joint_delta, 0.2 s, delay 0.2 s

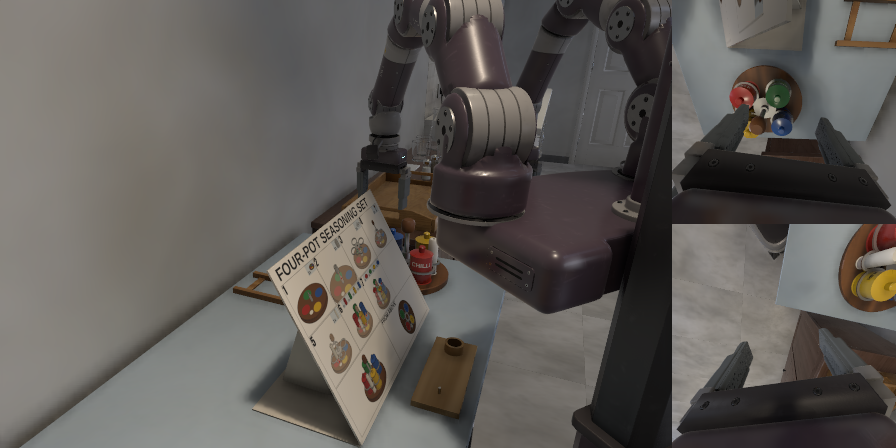R joints 11 34 23 96 1 26 14, 449 -263 201, 0 0 -100, 43 90 0, 94. L joints -14 39 28 72 1 41 -43, 509 72 213, -1 -1 -100, 84 55 -1, 94. Torso joints 841. Base. Camera -434 629 582, 84 -39 -37, -42 -91 1

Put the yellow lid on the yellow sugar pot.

R500500500501499499501501 L532502512509495479472500 B500500500
